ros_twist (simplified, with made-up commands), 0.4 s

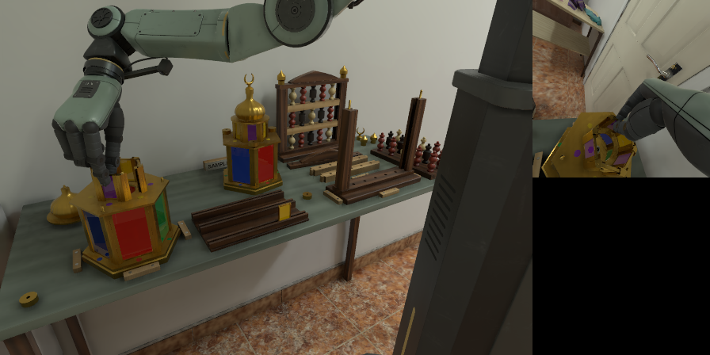R 13 629 187, -7 1 -100, -100 1 7, 0, tips 20 48 148, 22 65 150, 8 54 76, -14 52 68. Base. Camera -457 284 423, 89 12 -43, 13 -99 -1

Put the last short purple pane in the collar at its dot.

twist: {linear: {x: 0.000, y: 0.000, z: -0.006}, angular: {x: 0.00, y: 0.00, z: 0.00}}
gripper: {position: 0.000}
thumb: {thumb_x: -0.006, thumb_y: -0.020, thumb_z: 0.007}
index: {index_x: -0.004, index_y: 0.023, index_z: 0.009}
middle: {middle_x: 0.000, middle_y: 0.000, middle_z: 0.000}
ring: {ring_x: 0.000, ring_y: 0.000, ring_z: 0.000}
cmd_vel: {linear: {x: 0.000, y: 0.000}, angular: {z: 0.000}}
